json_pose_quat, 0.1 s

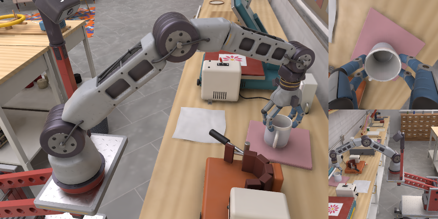R 966 245 101, 1 0 -100, 94 34 1, 69, tips 19 -43 146, 18 41 146, -18 39 146, -18 -41 146. Base. Camera 733 -533 693, -19 80 -58, 98 19 -6
{"arm": {"position": [0.966, 0.245, 0.101], "rotation": [0.004, 0.574, 0.819, 0.003], "gripper": 0.069, "thumb": [0.019, -0.043, 0.146], "index": [0.018, 0.041, 0.146], "middle": [-0.018, 0.039, 0.146], "ring": [-0.018, -0.041, 0.146]}, "base": [0.000, 0.000, 0.000]}

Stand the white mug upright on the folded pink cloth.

{"arm": {"position": [0.966, 0.244, 0.097], "gripper": 0.054, "thumb": [0.019, -0.004, 0.135], "index": [0.020, -0.012, 0.125], "middle": [-0.016, -0.013, 0.123], "ring": [-0.016, 0.010, 0.126]}}
